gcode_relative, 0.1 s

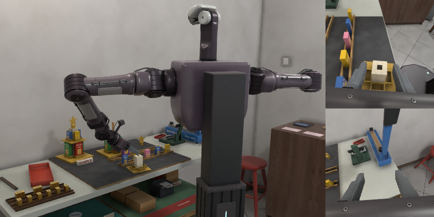R 513 -287 288, 80 14 -58, 17 -98 0, 59. L 363 247 108, 21 -78 -59, -96 -26 0, 50. Base. Camera -1244 564 653, 94 -27 -19, -27 -96 1

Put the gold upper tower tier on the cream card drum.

T2 G91 G1 X1.6 Y-4.2 Z-9.6 A0.0 B0.0 C0.0 S46.6
